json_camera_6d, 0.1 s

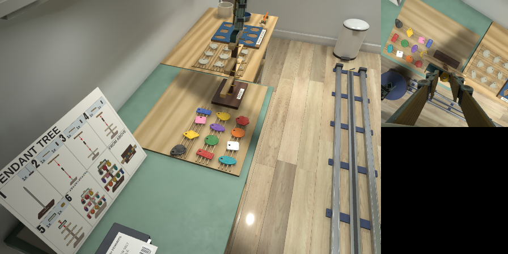R 178 -395 1092, 0 73 68, 0 -68 73, 34. Base. Camera 1656, 0 -73 -68
{"arm": {"position": [0.178, -0.395, 1.092], "rotation": [-1.000, 0.003, 0.000, -0.002, -0.682, 0.731], "gripper": 0.034}, "base": [0.000, 0.000, 0.000]}

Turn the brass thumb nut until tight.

{"arm": {"position": [0.178, -0.395, 1.092], "rotation": [-0.931, 0.250, -0.265, -0.364, -0.635, 0.681], "gripper": 0.034}, "base": [0.000, 0.000, 0.000]}
